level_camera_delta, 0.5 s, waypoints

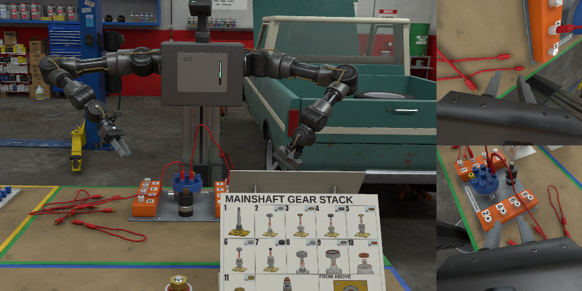R -356 500 1697, 60 72 -34, -31 -19 -93, 34. L 239 597 1723, -49 86 14, -73 -50 47, 34. Base. Camera 697, 1 26 96, 100 -2 0

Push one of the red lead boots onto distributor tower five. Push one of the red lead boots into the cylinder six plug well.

R401542408513487581500 L550517505543472457500 B500500500
